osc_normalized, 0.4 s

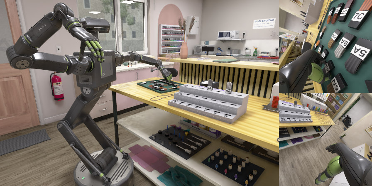R 288 -422 352, 0 0 -100, 100 0 0, 96, tips 15 -12 123, 21 106 124, 4 106 125, -13 107 122, -28 104 102. L 409 652 19, 31 27 -91, -66 75 0, 18, tips 15 -23 124, 15 -70 126, 7 -44 74, -10 -40 66, -22 -39 59. Base. Camera 779 -1074 421, -36 89 -28, 93 37 -2

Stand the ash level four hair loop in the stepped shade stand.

[0.000, 0.000, 0.000, 0.000, 0.000, 0.000, -1.00, 0.000, 0.000, 0.000, 0.000, 0.000, 0.000, 0.000, 0.000, 0.000, 0.000, 0.000, 0.000, 0.000, 0.000, 0.000, -0.002, 0.002, -0.001, 0.000, 0.000, 0.000, 0.97, 0.001, -0.027, -0.005, 0.000, 0.032, -0.004, 0.000, 0.000, 0.000, 0.000, 0.000, 0.000, 0.000, 0.000, 0.000, 0.000, 0.000, 0.000]
